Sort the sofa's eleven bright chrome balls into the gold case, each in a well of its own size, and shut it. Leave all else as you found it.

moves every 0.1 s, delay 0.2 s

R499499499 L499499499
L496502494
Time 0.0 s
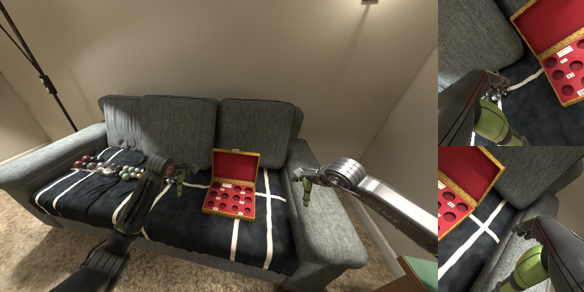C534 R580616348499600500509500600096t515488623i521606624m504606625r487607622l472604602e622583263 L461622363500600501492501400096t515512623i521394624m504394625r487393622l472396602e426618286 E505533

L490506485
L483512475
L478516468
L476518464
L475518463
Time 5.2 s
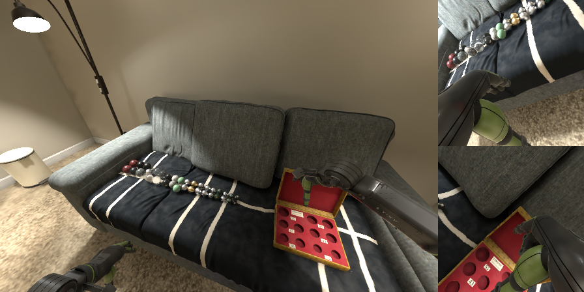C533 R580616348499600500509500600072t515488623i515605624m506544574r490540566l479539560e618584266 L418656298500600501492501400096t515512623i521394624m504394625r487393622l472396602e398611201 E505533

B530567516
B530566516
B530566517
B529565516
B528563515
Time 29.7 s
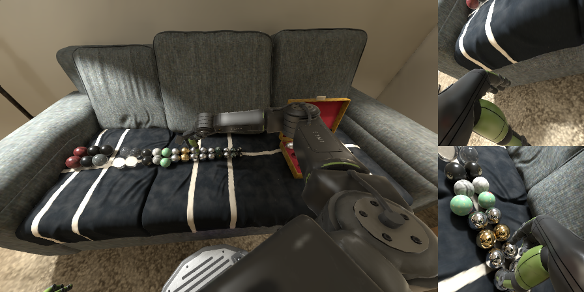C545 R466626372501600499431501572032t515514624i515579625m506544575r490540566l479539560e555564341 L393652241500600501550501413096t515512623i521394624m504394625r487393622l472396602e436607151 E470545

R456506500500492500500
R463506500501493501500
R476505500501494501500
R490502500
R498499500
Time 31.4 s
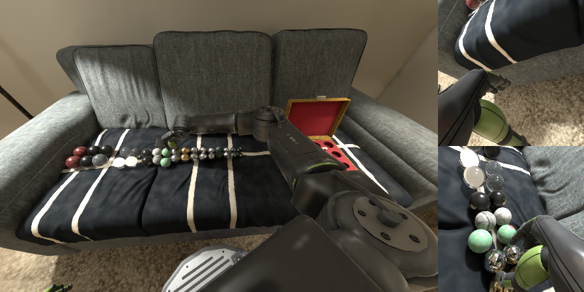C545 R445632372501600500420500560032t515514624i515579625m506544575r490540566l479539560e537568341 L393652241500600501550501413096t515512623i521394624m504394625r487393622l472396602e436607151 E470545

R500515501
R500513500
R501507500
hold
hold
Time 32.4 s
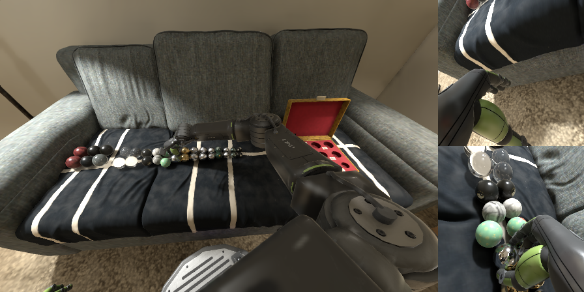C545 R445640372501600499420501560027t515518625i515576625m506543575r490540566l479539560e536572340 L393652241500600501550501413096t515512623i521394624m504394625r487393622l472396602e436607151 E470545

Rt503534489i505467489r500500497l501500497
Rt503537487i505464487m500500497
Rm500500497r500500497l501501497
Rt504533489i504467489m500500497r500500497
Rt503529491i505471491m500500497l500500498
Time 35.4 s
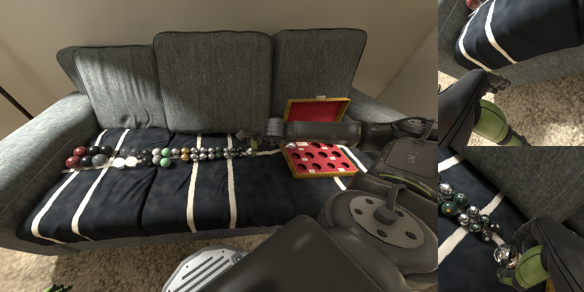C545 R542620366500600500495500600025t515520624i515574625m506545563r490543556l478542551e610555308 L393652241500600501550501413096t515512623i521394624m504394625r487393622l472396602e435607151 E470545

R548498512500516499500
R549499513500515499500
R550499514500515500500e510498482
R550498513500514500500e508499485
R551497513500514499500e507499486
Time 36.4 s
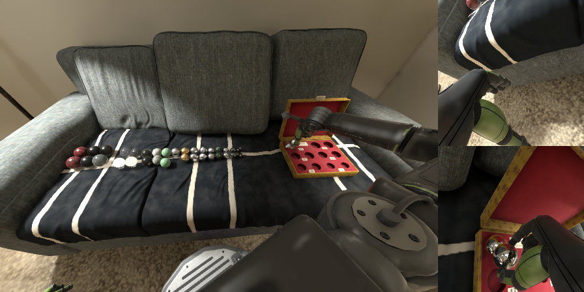C545 R598620380499600500549501587025t515520624i515574625m506545563r490543556l478542551e618552292 L393652242500600501550501413096t515512623i521394624m504394625r487393622l472396602e435607151 E470545

R531498509500509500500
R523498507500510500500
R519500506501510499500
R524504507501506499500
R530509508
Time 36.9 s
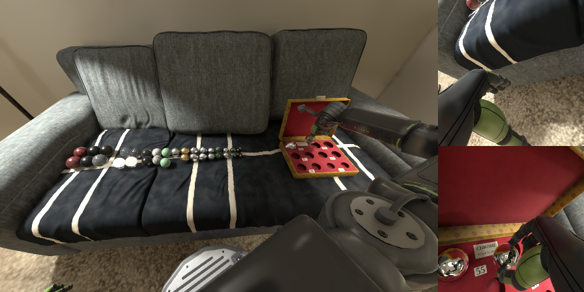C545 R615620385499600500565501576025t515520624i515574625m506545563r490543556l478542551e617552294 L393652242500600501550501413096t515512623i521394624m504394625r487393622l472396602e435607151 E470545

R528512507
R521512506
R511507503
hold
R499499500
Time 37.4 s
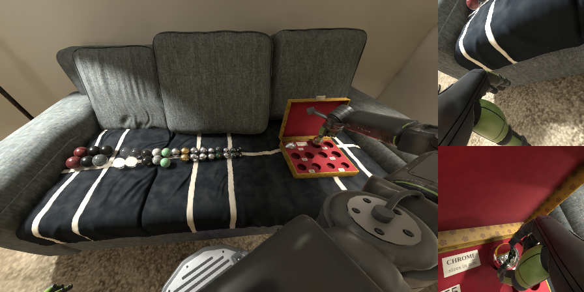C545 R628626388499600500567500575025t515520624i515574625m506545563r490543556l478542551e616553297 L393652241500600501550501413096t515512623i521394624m504394625r487393622l472396602e435607151 E470545

hold
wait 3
R498498500
hold
hold
R499499500
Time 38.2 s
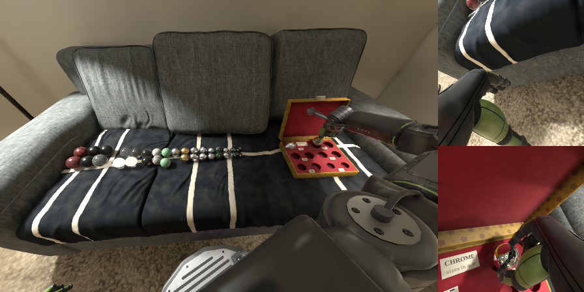C545 R627626388500600500567500575025t515520624i515574625m506545563r490543556l478542551e616553297 L393652241500600501550501413096t515512623i521394624m504394625r487393622l472396602e435607151 E470545

hold
R500502500
R502507501
R503511502
R502511501
R500509501
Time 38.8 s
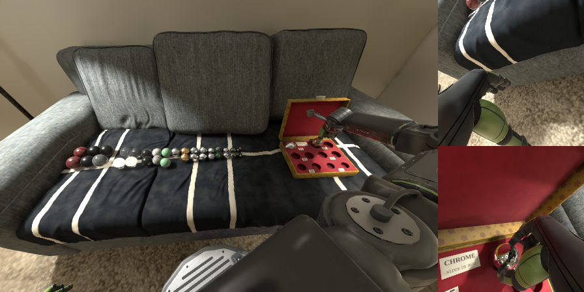C545 R628629388500600500567500575025t515520624i515574625m506545563r490543556l478542551e615553298 L393652242500600501550501413096t515512623i521394624m504394625r487393622l472396602e435607151 E470545

R499507500
R499505500t501511498i501489498
Rt500501500i500501500
R499502500499500500500t500498500i500502500
Rt500497500i500505500
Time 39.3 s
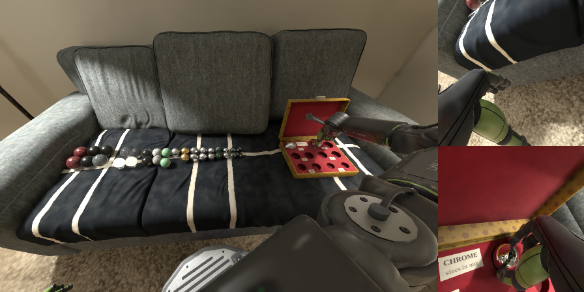C545 R629632388500600501567499575026t515518624i515574625m506545563r490543556l478542551e615554300 L393652242500600501550501413096t515512623i521394624m504394625r487393622l472396602e435607151 E470545

hold
Rt500498500
Rt500498500i500505501
Ri500505501
Ri500506501
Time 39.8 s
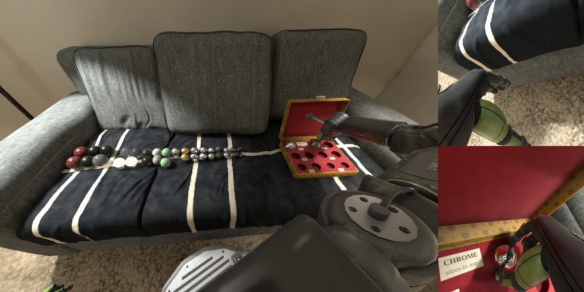C545 R629632388500600501567500575030t515516624i516576625m506545563r490543556l478542551e615554300 L393652242500600501550501413096t515512623i521394624m504394625r487393622l472396602e435607151 E470545

hold
Ri500506500
hold
Ri500506500
hold
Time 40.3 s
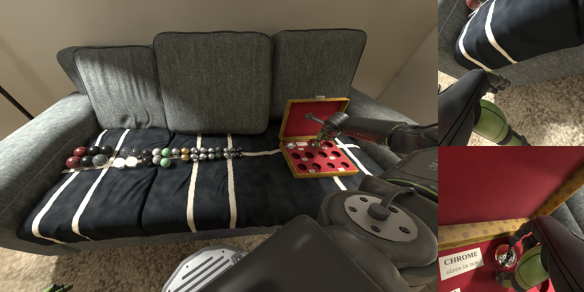C545 R629632388500600501567500575032t515515624i516578625m506545563r490543556l478542551e615554300 L393652242500600501550501413096t515512623i521394624m504394625r487393622l472396602e435607151 E470545

Ri499505501
hold
hold
R499493499
R497481499i500503500e506499491
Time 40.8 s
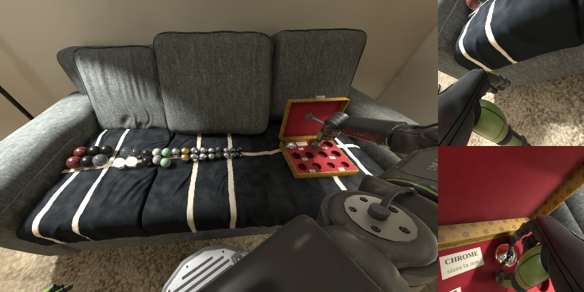C545 R629632389500600501567499575033t515515624i515580626m506545563r490543556l478542551e615554300 L393652242500600501550501413096t515512623i521394624m504394625r487393622l472396602e435607151 E470545

R485472496499499500500t500499500i500497500m500499503r500498502l500499502e506498488
R470471492499498500500t500497500i500498499m500499506r500499504l501498503e507498486
R458479489500496500500r500497505l501498506e506499488
R452491488500495500500m500500506r500499506l500499503
R449497487500495500500m500500506
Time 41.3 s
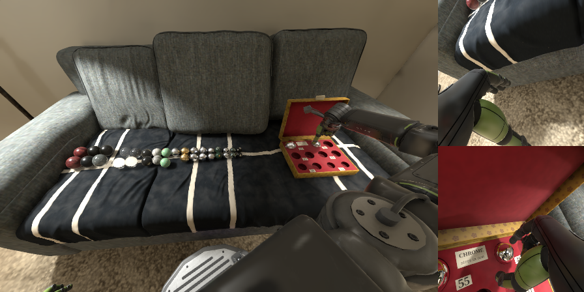C545 R617621385500600500564500577035t515513624i515581625m506544568r490541560l479540554e617553294 L393652242500600501550501413096t515512623i521394624m504394625r487393622l472396602e435607151 E470545

R449499487499496500500r500501503l500500502
R448499487499496500500r500500502
R448500489500496500500m500500501r500500502
R448500490500497500500r500500502l500500502
R448500492499497500500
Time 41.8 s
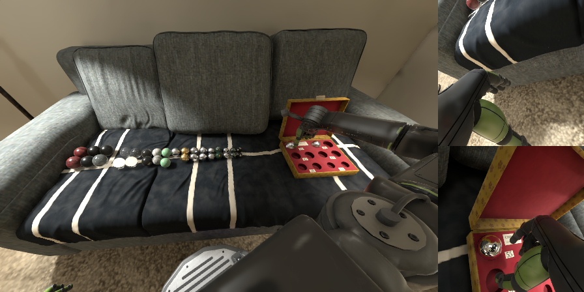C545 R589620378500600500558500582036t515512624i515581625m506544574r490540565l478540558e616553296 L393652242500600501550501413096t515512623i521394624m504394625r487393622l472396602e435607151 E470545

R448501495499497500500
R448501497500496500500
R446501499500495500500
R447502500500494500500
R447502502500494500500e473505532
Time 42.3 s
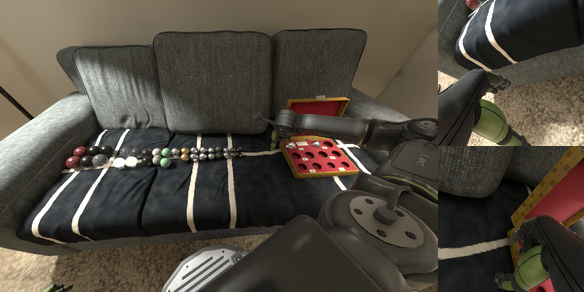C545 R561621375500600500552500585036t515512624i515581625m506544574r490541566l478540559e608556310 L393652242500600501550501413096t515512623i521394624m504394625r487393622l472396602e435607151 E470545

R447502503499495500500
R447502504500496500500
R447503504500496500500
R447503504500496500500
R448502504500496500500
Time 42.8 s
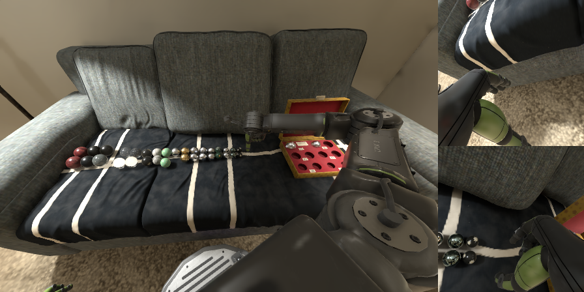C545 R532623377500600500544500590036t515512624i515581625m506544574r490541566l478540559e591560327 L393652241500600501550501413096t515512623i521394624m504394625r487393622l472396602e435607151 E470545

R447502504500496501500
R447502504500496500500
R448503504500496500500
R448503504500495500500
R447503504500495500500
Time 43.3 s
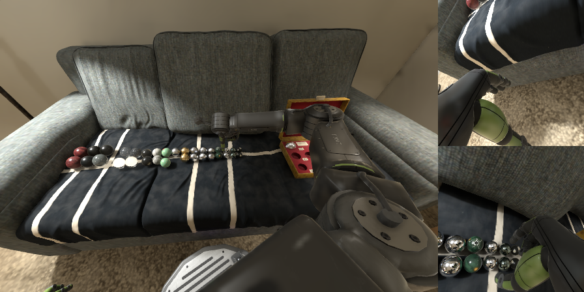C545 R503624379500600499537501593036t515512624i515581625m506544574r490541566l478540559e567563338 L393652241500600501550501413096t515512623i521394624m504394625r487393622l472396602e436607151 E470545

R448502504500496500500
R448502503500496501500
R447502503500496501500
R448503504500495500500
R449504504501495500500
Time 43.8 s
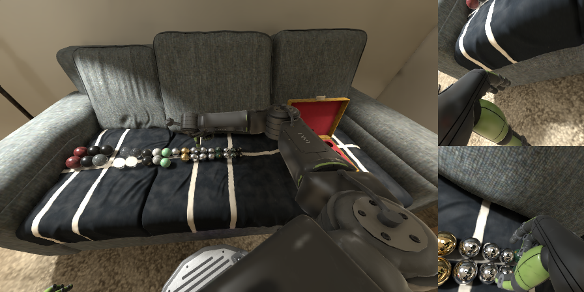C545 R474626381500600498529501596036t515512624i515581625m506544574r490541566l478540559e541566341 L393652241500600501550501413096t515512623i521394624m504394625r487393622l472396602e436607151 E470545

R450505503501495500500
R452506503
R459506503500498501500
R468506502500498501500
R482504502
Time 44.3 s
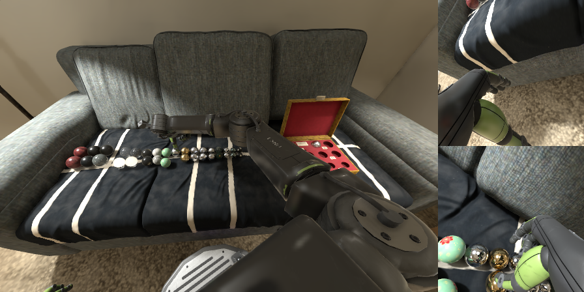C545 R448629383501600498522501597036t515512624i515581625m506544574r490541566l478540559e514567335 L393652241500600501550501413096t515512623i521394624m504394625r487393622l472396602e436607151 E470545

R494501501501499500500
hold
hold
hold
hold
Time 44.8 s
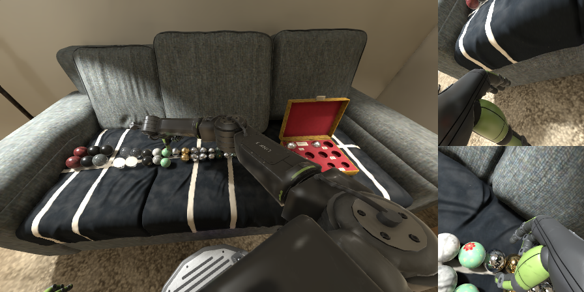C545 R443630383501600499521501598036t515512624i515581625m506544574r490541566l478540559e509568332 L393652241500600501550501413096t515512623i521394624m504394625r487393622l472396602e436607151 E470545

R501500501
hold
R501500501
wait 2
R500508501500500501500
R499516501501500501500
R500519501
R500517500
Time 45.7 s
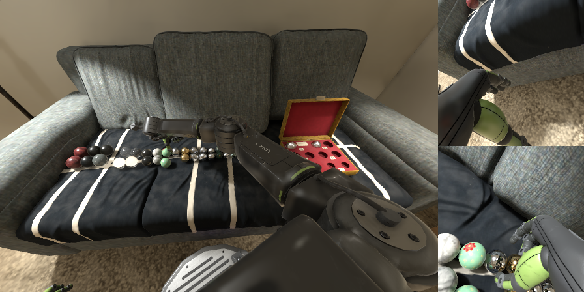C545 R443633384500600500521500598036t515512624i515581625m506544574r490541566l478540559e508570332 L393652241500600501550501413096t515512623i521394624m504394625r487393622l472396602e436607151 E470545

R500515500
R500513501
R500507501
R501502500
hold
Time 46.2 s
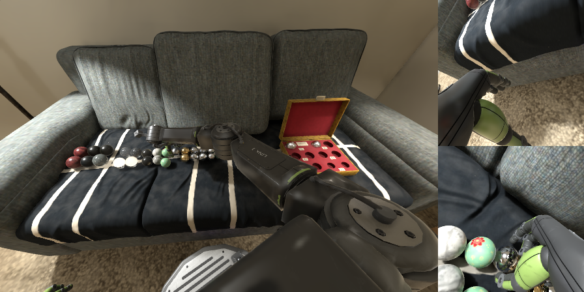C545 R443641384500600500521500598036t515512624i515581625m506544574r490541566l478540559e507574329 L393652241500600501550501413096t515512623i521394624m504394625r487393622l472396602e436607151 E470545

Rt500506500i500495500
Rt500510500
Rt500505500i500495500
Rt500499500i500495500
Rt500505499i500494500
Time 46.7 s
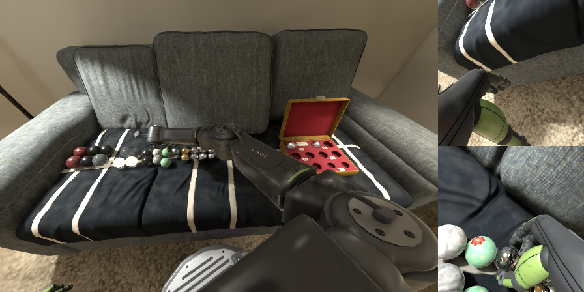C545 R443641384500600500521500598027t515518625i515577625m506544574r490541566l478540559e507574330 L393652241500600501550501413096t515512623i521394624m504394625r487393622l472396602e436607151 E470545

Rt501522495i502481496m500500498r500500497l501500498
Rt503537488i504469490m500500497
Rt504538487i505465488m500500497r500500497l501501497
Ri505465487m500500497r500500497
Rt503534489i503466488m500500497r500500497l500500498
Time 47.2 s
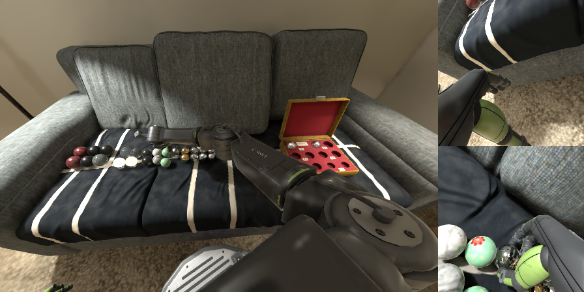C545 R443641384500600500521500598024t515521624i517575625m506544571r490540563l479540557e507574330 L393652241500600501550501413096t515512623i521394624m504394625r487393622l472396602e436607151 E470545

Rt505532490i497468489m500500497r500500497l500500498
R500500500t508531491i497469490m500500497r500500497l500500498
Rt508528492i500472492m500500497l500501498
R501498500t504522495i502479495m500500497r500501497l500501498
R500490500t502518496i501483496m500500497l500501498
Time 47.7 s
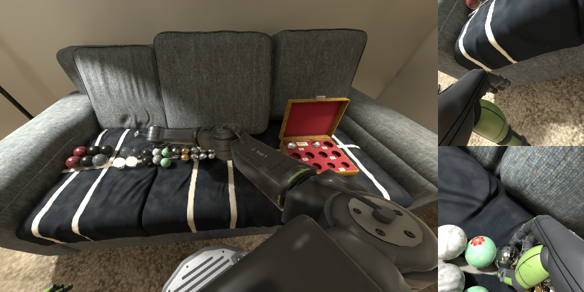C545 R443641384500600500521500598024t516520624i515574625m506544567r490540559l479541554e507574330 L393652241500600501550501413096t515512623i521394624m504394625r487393622l472396602e436607151 E470545

R501479500t500516497i503485497l500501498
R507473497t499514497i502487498m500501498r499501499
R516473492500502500500t499516497i502486498
R528475485500503500500t500520496i503482497r499501499
R537478479499503500500t500522495i503479495r500501499
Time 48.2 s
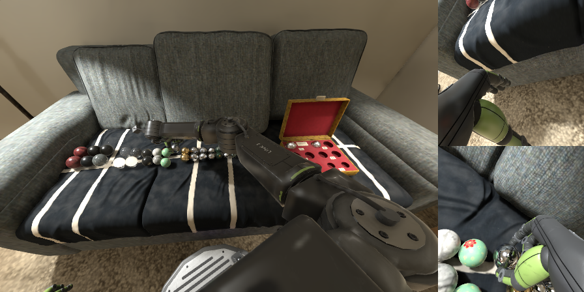C545 R446631382500600500522500598025t517520624i514575625m506545563r490542557l478542551e513568334 L393652241500600501550501413096t515512623i521394624m504394625r487393622l472396602e436607151 E470545

R543485476499504500500t501521495
R544491475499504500500t500520495
R546495475500504500500i503480495
R548496477500504500500
R550497481499504500500t501519496
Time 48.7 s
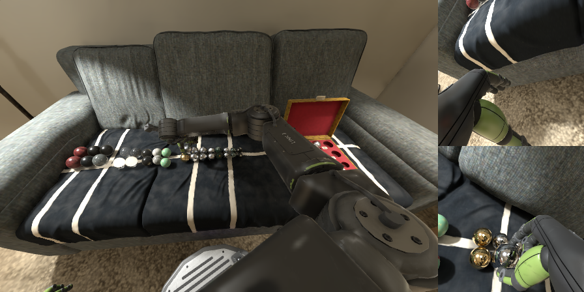C545 R468624369499600501529500596025t516520624i515575625m506545563r490543556l478542551e537565341 L393652241500600501550501413096t515512623i521394624m504394625r487393622l472396602e436607151 E470545

R551498486499504499500t501520495i502479495
R551498491499504499500t501522495i502478495
R552498495499504499500
R553498499499505500500
R552498502499505500500
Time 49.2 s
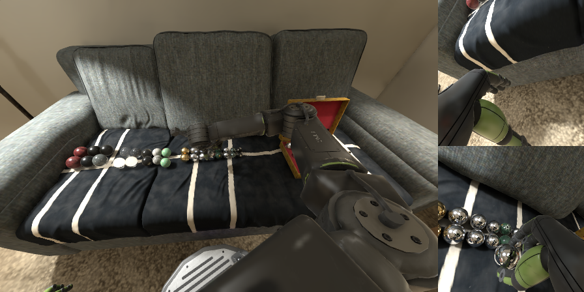C545 R496622362499600501536500593025t516520624i515575625m506545563r490543556l478542551e562563340 L393652241500600501550501413096t515512623i521394624m504394625r487393622l472396602e436607151 E470545

R552498504499504499500t501521495
R551498505500503499500
R551498506500503500500
R551497507500503500500i502479495
R551497508500503499500
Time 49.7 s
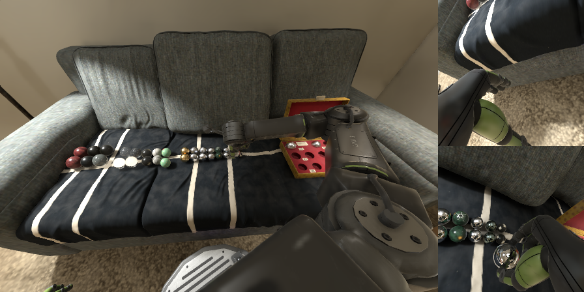C545 R524621364499600500542500591025t516520624i515575625m506545563r490543556l478542551e588560329 L393652241500600501550501413096t515512623i521394624m504394625r487393622l472396602e436607151 E470545

R551498509500504499500
R550498510500505500500t501520495i503480495
R550498511500505500500
R550499511500505500500
R550499511500505500500t501521495i502479495
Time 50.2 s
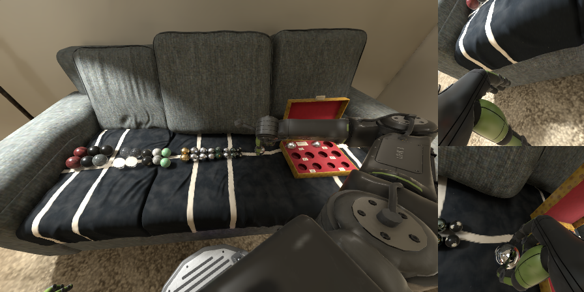C545 R552620368499600500549500587025t516520624i515575625m506545563r490543556l478542551e607556312 L393652241500600501550501413096t515512623i521394624m504394625r487393622l472396602e435607151 E470545

R550498512500504500500
R549498512500504499500t501523495i502478495
R550498512500504499500t501522495
R550498512500504500500i503479495e511498481
R550498512500504500500t501521495e509500482
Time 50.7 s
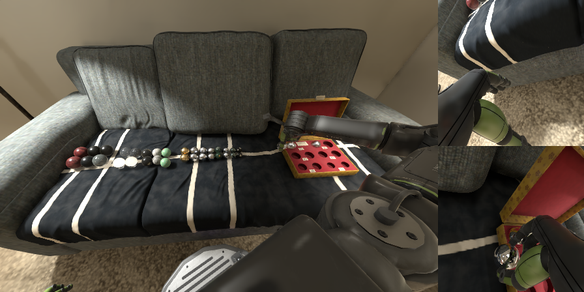C545 R580620374500600500556500583025t515520624i514575625m506545563r490543556l478542551e616553298 L393652242500600501550501413096t515512623i521394624m504394625r487393622l472396602e435607151 E470545

R550498512500504500500t501520496i503480496
R549498511500504500500t501519496
R549498511500504499500
R550498512501504499500i502481496
R549498512501504500500
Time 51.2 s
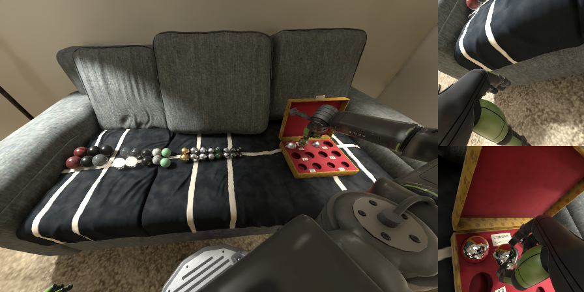C545 R608620381499600500562501578025t515520624i515575625m506545563r490543556l478542551e618552292 L393652242500600501550501413096t515512623i521394624m504394625r487393622l472396602e435607151 E470545

R548498511500505500500
R545499511500505499500t501518496i502482496
R543504511500504499500
R540509510
R532512508
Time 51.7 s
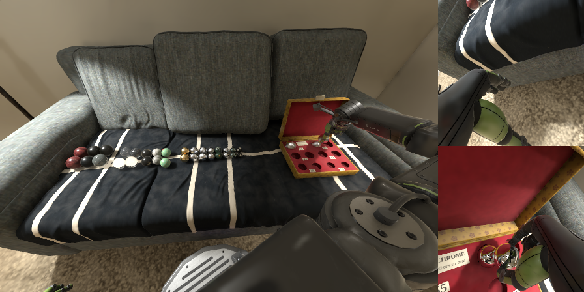C545 R635621387499600500568501573025t515520624i515575625m506545563r490543556l478542551e617552295 L393652242500600501550501413096t515512623i521394624m504394625r487393622l472396602e435607151 E470545

R522512505
R511507502
R503501501
hold
hold
